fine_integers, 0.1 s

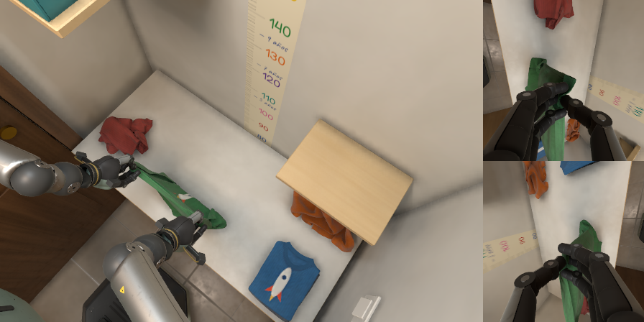R 537 -109 303, 53 0 -85, -85 0 -53, 0, tips 0 -5 143, 23 1 144, 0 12 148, -23 1 144. L 535 152 302, 53 -1 -85, 85 -1 53, 0, tips 0 4 142, 23 -2 144, 0 -14 148, -23 0 143. Base. Camera 494 -290 1176, 28 21 -94, 62 -78 1
53659,-10923,30296,-19080,19016,-5436,0,0,-461,14264,2303,111,14356,0,1244,14817,-2303,121,14394,53496,15220,30225,19134,18912,5380,0,0,398,14248,2303,-235,14368,0,-1355,14826,-2303,-21,14342,0,0,0

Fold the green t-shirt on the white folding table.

53910,-10953,30152,-19084,19035,-5429,0,0,162,13924,2303,115,14352,0,112,14359,-2303,37,14366,53735,15234,30078,19153,18924,5376,47,0,-204,13900,2303,-206,14354,0,-167,14367,-2303,-128,14406,0,0,0
